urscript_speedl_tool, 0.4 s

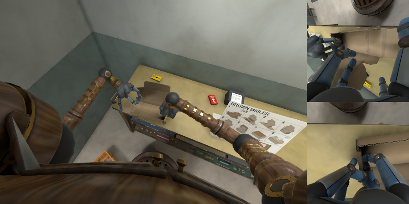R 108 882 385, 0 99 10, -39 -10 91, 0, tips 0 40 117, 20 11 179, 5 31 185, -9 -5 178. L -126 787 458, 56 81 -17, -79 47 -40, 140, tips 0 140 162, 20 0 179, 0 -20 179, -133 0 166. Base. Camera 917, 0 87 49, 100 0 0

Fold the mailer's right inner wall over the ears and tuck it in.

speedl(in_tool([-0.001, 0.001, 0.003, 0.01, 0.00, 0.00]), a=5) # right
rq_move(255) # right
set_thumb([0.000, -0.016, 0.005]) # right
set_index([-0.003, -0.010, 0.002]) # right
set_middle([0.000, 0.000, 0.000]) # right
set_ring([0.001, 0.009, 0.000]) # right
speedl(in_tool([-0.001, -0.001, 0.001, 0.00, 0.00, 0.00]), a=5) # left
rq_move(72) # left
set_thumb([0.000, 0.000, 0.000]) # left
set_index([0.000, 0.000, 0.000]) # left
set_middle([0.000, 0.000, 0.000]) # left
set_ring([0.000, 0.000, 0.000]) # left
set_base([0.000, 0.000, 0.000])
